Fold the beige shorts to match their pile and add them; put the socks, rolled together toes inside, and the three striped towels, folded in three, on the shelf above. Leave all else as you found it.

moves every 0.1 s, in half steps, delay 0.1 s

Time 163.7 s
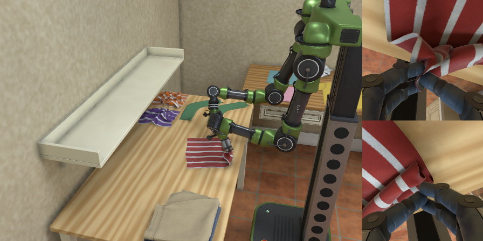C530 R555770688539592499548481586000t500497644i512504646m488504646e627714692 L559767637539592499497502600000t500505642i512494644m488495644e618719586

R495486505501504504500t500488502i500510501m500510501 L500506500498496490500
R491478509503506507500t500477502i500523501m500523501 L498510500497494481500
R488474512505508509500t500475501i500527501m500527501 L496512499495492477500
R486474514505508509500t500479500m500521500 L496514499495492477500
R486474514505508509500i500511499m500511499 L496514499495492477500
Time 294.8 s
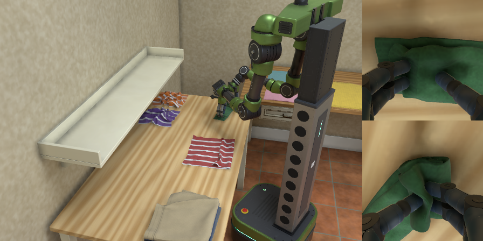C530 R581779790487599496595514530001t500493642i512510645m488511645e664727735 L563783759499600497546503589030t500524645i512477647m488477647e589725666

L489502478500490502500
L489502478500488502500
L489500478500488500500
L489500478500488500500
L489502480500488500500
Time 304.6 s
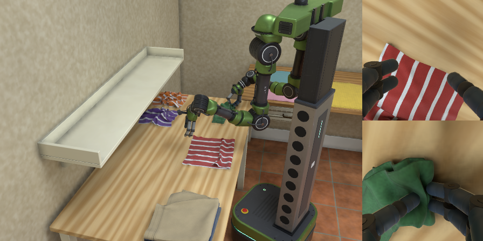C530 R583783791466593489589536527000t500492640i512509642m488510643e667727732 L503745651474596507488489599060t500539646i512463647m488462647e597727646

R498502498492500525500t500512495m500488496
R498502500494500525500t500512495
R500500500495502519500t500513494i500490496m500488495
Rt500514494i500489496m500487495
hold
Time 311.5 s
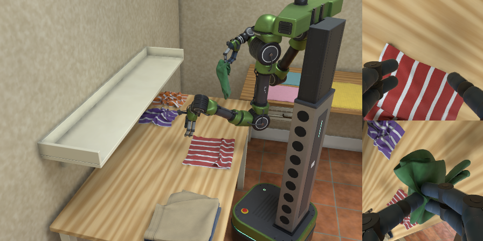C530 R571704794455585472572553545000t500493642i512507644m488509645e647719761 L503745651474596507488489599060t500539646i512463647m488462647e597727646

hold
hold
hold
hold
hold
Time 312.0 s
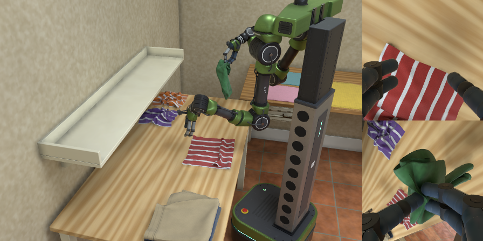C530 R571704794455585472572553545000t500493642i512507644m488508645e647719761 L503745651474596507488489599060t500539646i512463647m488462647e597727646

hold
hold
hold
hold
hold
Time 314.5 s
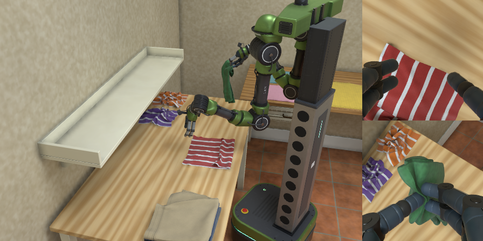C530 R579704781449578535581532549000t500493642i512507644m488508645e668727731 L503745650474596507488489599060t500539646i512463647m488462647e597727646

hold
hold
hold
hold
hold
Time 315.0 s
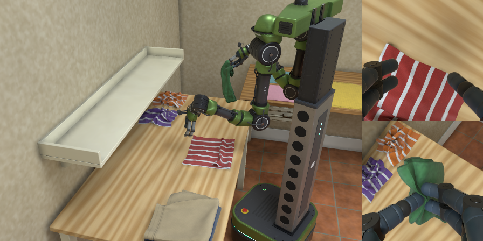C530 R579704781449578535581532549000t500493642i512507644m488508645e668727731 L503745650474596507488489599060t500539646i512463647m488462647e597727646

hold
hold
hold
hold
hold
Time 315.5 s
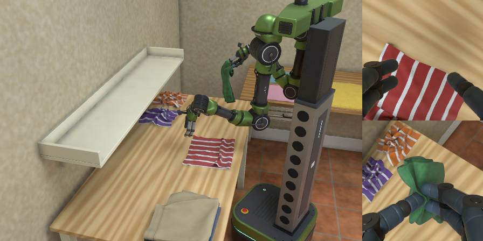C530 R579704781449578535581532549000t500493642i512507644m488508645e668727731 L503745650474596507488489599060t500539646i512463647m488462647e597727646

hold
hold
hold
hold
hold
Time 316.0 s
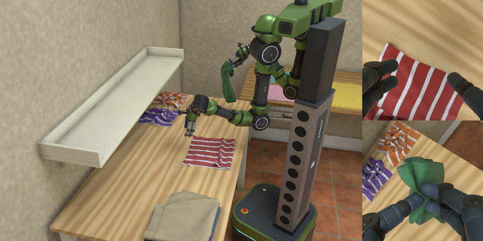C530 R579704781449578534581532549000t500493642i512507644m488508645e668727731 L503745650474596507488489599060t500539646i512463647m488462647e597727646

hold
hold
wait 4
R504498501
hold
hold
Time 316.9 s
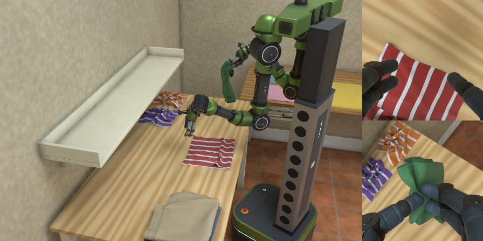C530 R579704781449578534581532549000t500493642i512507644m488508645e668727731 L503745650474596507488489599060t500539646i512463647m488462647e597727646

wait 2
R509506522499508492500
R514512543499514482500
R526514553499516480500
R535512550499514482500
R544512545500512484500
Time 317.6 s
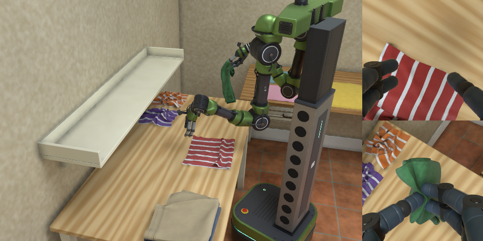C530 R581706787457582537586525543000t500493642i512507644m488509645e664727734 L503745650474596507488489599060t500539646i512463647m488462647e597727646

R543510539502512486500
R529516525502510488500
R509524507i500487494
R494528497501504496500m500484493
R489530492502504498500
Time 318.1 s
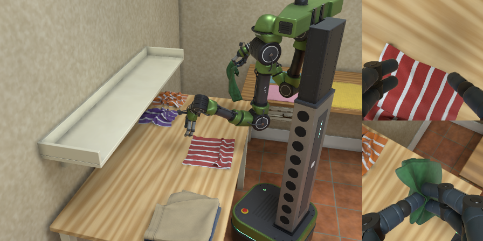C530 R588710794469586540592517536000t500493642i512507644m488509645e663727736 L503745650474596507488489599060t500539646i512463647m488462647e597727646

R484526487
R478524483
R472522482
R471522481502500500500
R471524481
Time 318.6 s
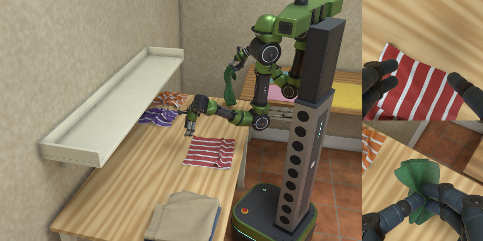C530 R583716792470586542593515535000t500493642i512507644m488509645e666727732 L503745650474596507488489599060t500539646i512463647m488462647e597727646

R473524480
R473522480502500502500
R473522480
R469530479500498500500
R467536479500496498500
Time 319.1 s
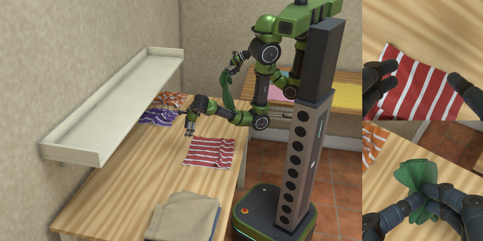C530 R576721788470585543593515535000t500493642i512507644m488508645e667727731 L503745650474596507488489599060t500539646i512463647m488462647e597727646

R465540476499496496500
R465542476499496496500
R465542476499496496500
R465542476499494496500
R465542476499494496500
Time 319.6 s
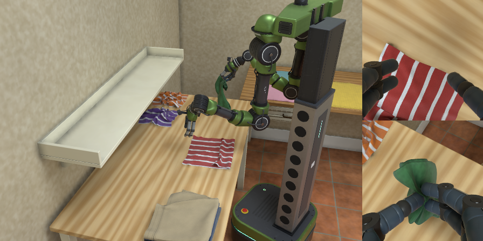C530 R568730783472586541592512537000t500493642i512507644m488508645e666727731 L503745650474596507488489599060t500539646i512463647m488462647e597727646

R465542476499494496500
R465544476499494496500
R465542478499496496500
R465542478499496496500
R463542476499496496500
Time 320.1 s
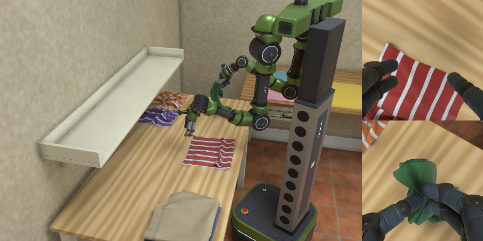C530 R560741778474588540591509541000t500493642i512507644m488508645e664727732 L503745650474596507488489599060t500539646i512463647m488462647e597727646

R465542476499494496500
R465542476499494496500
R465542478499494496500
R467540479
R478526484500496498500
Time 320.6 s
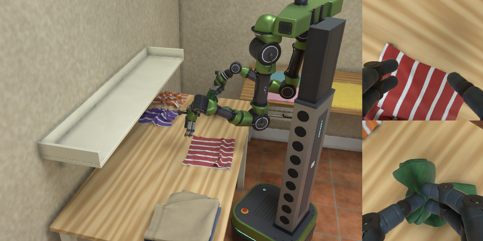C530 R550751772476589538590505544000t500493642i512507644m488508645e658727733 L503745650474596507488489599060t500539646i512463647m488462647e597727646

hold
hold
hold
hold
hold
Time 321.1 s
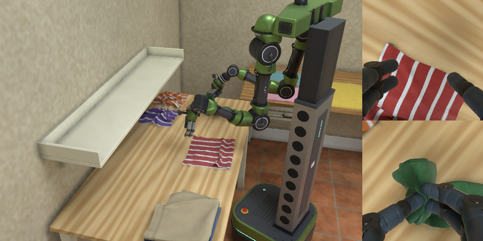C530 R548754770476590538589505545000t500493642i512507644m488508645e657726733 L503745650474596507488489599060t500539646i512463647m488462647e597727646

hold
hold
hold
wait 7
R493506491497494493500
R484514483494488487500
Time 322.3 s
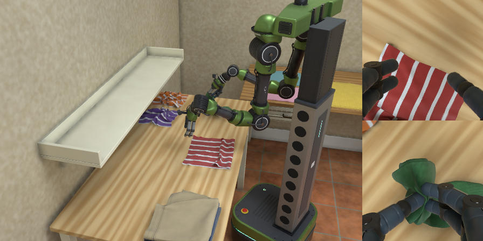C530 R548754770476590537589504546000t500493642i512507644m488508645e657726733 L503745650474596507488489599060t500539646i512463647m488462647e597727646

R477518476493484483500
R475518476493482481500
R476518474491482480500
R478518474491482480500
R478518472491482480500
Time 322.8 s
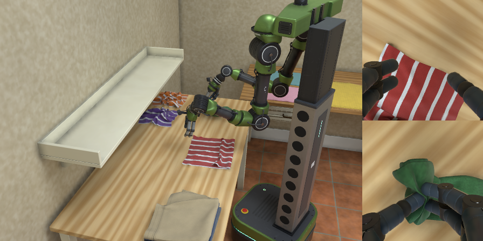C530 R543758765485594530583495556000t500493642i512507644m488508645e648725735 L503745650474596507488489599060t500539646i512463647m488462647e597727646

R478516474493482481500
R476518472495482479500
R478518472497480477500
R478518470500480476500
R480518471500480476500
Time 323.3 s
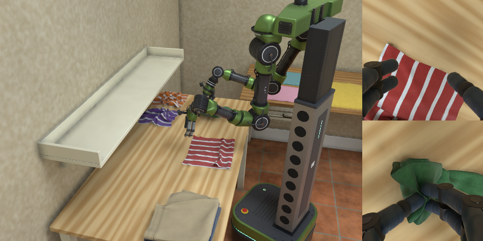C530 R537764758499597525570483569000t500494641i512507644m488508645e634720738 L503745650474596507488489599060t500539646i512463647m488462647e597727646

R480518471500480476500
R479520468500480474500
R478520470500480474500
R480518471500482476500
R489510480498488484500
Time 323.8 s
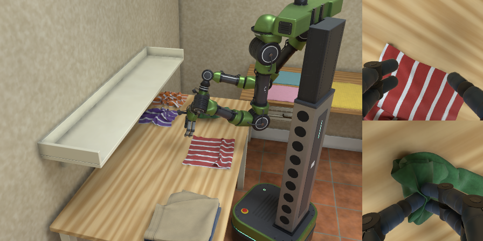C530 R533768752513596526556471578000t500494641i512507644m488508645e622714738 L503745650474596507488489599060t500539646i512463647m488462647e597727646

hold
hold
hold
hold
hold
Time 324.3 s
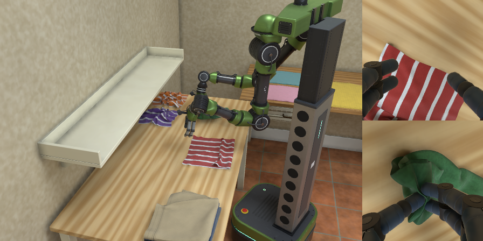C530 R532769750517595526551469580000t500494641i512507644m488508645e617711737 L503745650474596507488489599060t500539646i512463647m488462647e597727646

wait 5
R502498500 L502502500
Re498508502 L502508500e500510500
Re498518502 L504518501e498520500
Re498528502 L504526501e498530500
R502496500e496532501 L502532500e498536500
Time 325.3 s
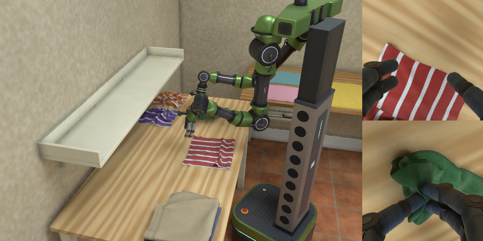C530 R532769750517595526551469580000t500494641i512507644m488508645e617714737 L503748650474596507488489599060t500539646i512463647m488462647e597730646

Re496536501 L502536500e498540500
Re494540501 L502542500e498544500
Re494542501 L502544500e498548500
Re492544501 L504546501e498550500
Re491542503 L504544501e498548500
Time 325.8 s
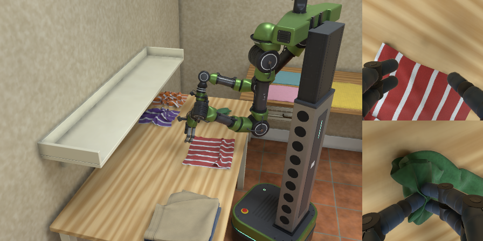C530 R532769750517595526551469580000t500494641i512507644m488508645e616723737 L503757650474596507488489599060t500539646i512463647m488462647e597740646

Re491538503 L502542498e498544500
R504500501e491534503 L502538498e498540500
Re492528501 L502532500e498534500
R502500500e492522501 L504524501e500526500
Re494514501 L502516500e500518500
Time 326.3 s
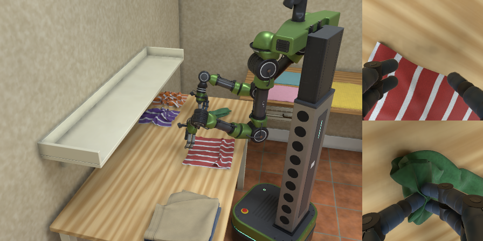C530 R532769750517595526551469580000t500494641i512507644m488508645e614731738 L503766650474596507488489599060t500539646i512463647m488462647e597749646

hold
L502502500
hold
hold
R499508494507498495500
R494516485516498490500
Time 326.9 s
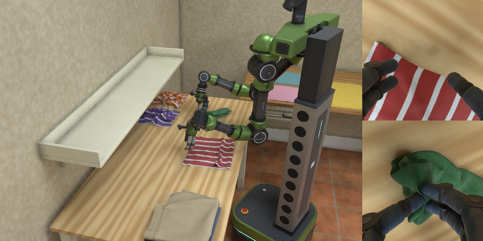C530 R532769750517595526551469580000t500494641i512507644m488508645e614732738 L503768650474596507488489599060t500539646i512463647m488462647e597750646

R491522480520498487500
R491522478522500487500
R491522480522500487500
R493522481522498489500
R493520483520498489500
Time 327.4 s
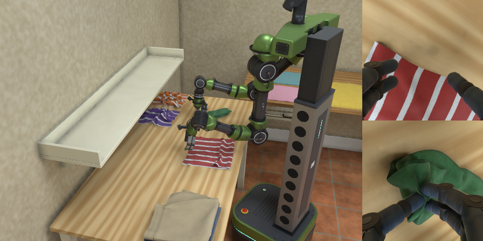C530 R529774747526587541547452574000t500494641i512507644m488508645e608727732 L503768650474596507488489599060t500539646i512463647m488462647e597750646

R494520485518500491500
R492520485516500490500
R494520487516500490500
R492518485516500490500
R494516487513500492500
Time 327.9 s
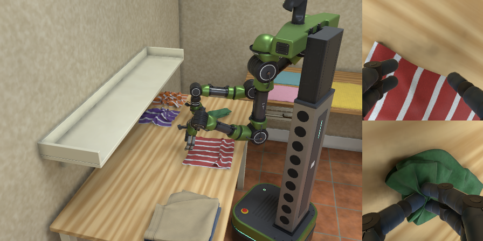C530 R528778744533580551542439567000t500494641i512507644m488508645e603723728 L503768650474596507488489599060t500539646i512463647m488462647e597750646

R496512487502498500500
R496510489491498509500
R497508491482500513500
R497504493477500515500t500515492
R499502494476500514500t500510496i500492496m500489495
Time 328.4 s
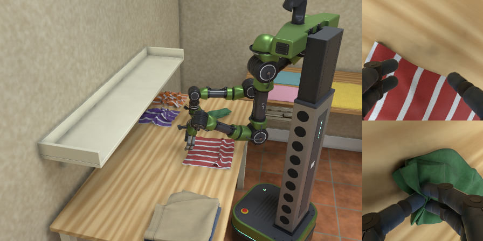C530 R526781741532580551542440567000t500494641i512507644m488508645e602722727 L503768650474596507488489599060t500539646i512463647m488462647e597750646

R499500494473500516500t500498501i500502500m500500499
R501498496473500516500t500488504i500510502m500509501
R501498496475500516500t500488504i500509502m500508501
R501498496480500513500t500485503i500513502m500513501
R499496496484500512500t500494501i500506501m500506501
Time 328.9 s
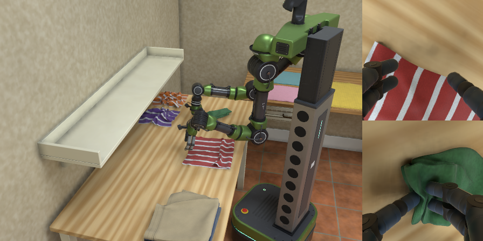C530 R525782739522591535548459578012t500485645i512514646m488514646e608727731 L503768650474596507488489599060t500539646i512463647m488462647e597750646

R499498496486500510500t500493500i500507500m500507500
R499498496487500508500t500497500
R499498494489500506500t500494500i500506500m500506500
R499498494491500505500t500497500i500504500m500504500
R499498494491500505500t500494500i500506500m500506500
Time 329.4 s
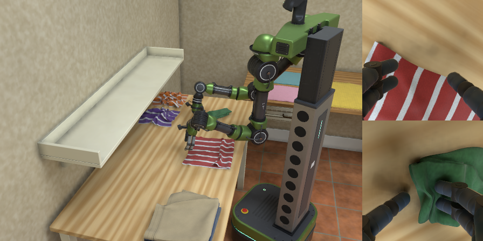C530 R524782738515596524551472581032t500475646i512524647m488524646e611730733 L503768650474596507488489599060t500539646i512463647m488462647e597750646

R499498496491500505500t500496500i500504500m500504500
R501492496t500495500i500505500m500505500
R502484498495500503500i500503500m500503500
R502478498
R502474500497500504500
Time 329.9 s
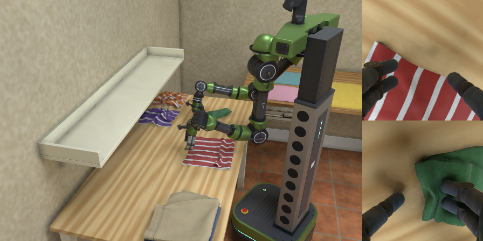C530 R523780736512597519551478583045t500468646i512530647m488530646e612730734 L503768650474596507488489599060t500539646i512463647m488462647e597750646

R503466505495500503500
R509458509493500505500
R510452512491500507500
R510454512491500505500
R507468509493500503500
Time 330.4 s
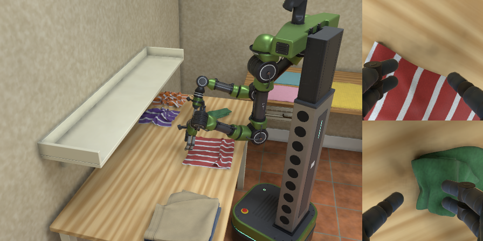C530 R524772738508599514552484584046t500468646i512531647m488531646e613731736 L503768650474596507488489599060t500539646i512463647m488462647e597750646

R505484505
R504494501
hold
hold
R511506506495512503500t500503500i500497500m500497500
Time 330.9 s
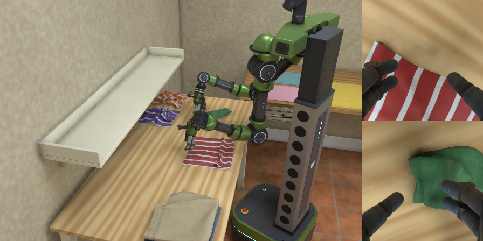C530 R524769739507599512552486584046t500468646i512531647m488531646e613731736 L503768650474596507488489599060t500539646i512463647m488462647e597750646

R519514511491522509500t500505499
R524520514486530510500t500503500
R526520516486530512500t500506498i500496499m500496499
R526520516486530512500t500499500i500499500m500499500
R526522514488528510500t500499500
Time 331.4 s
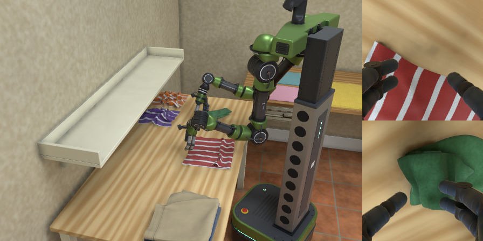C530 R529773741501600502569498573036t500473645i512527646m488527646e623737738 L503768650474596507488489599060t500539646i512463647m488462647e597750646

R519520511493520507500m500501501
R510518503i500501500
R504516501498504502500
R502516500
R502516500500500502500
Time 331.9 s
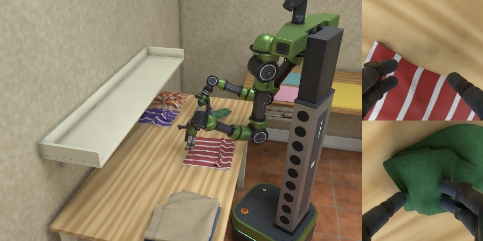C530 R531777742498600498575502566040t500471645i512528646m488528647e628740738 L503768650474596507488489599060t500539646i512463647m488462647e597750646

R502516500
R504514501500500502500
R504514501498500502500
hold
R502504500
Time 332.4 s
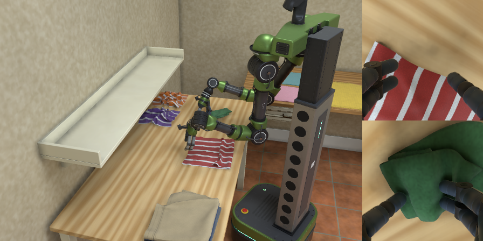C530 R531781742497600497575504566040t500471645i512528646m488528647e629740738 L503768650474596507488489599060t500539646i512463647m488462647e597750646

hold
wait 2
R504500503502498500500m500499499
R507500505t500507499i500494499m500493499
R509500505t500516495i500487497m500487496
R509500505t500524491i500481494m500481494
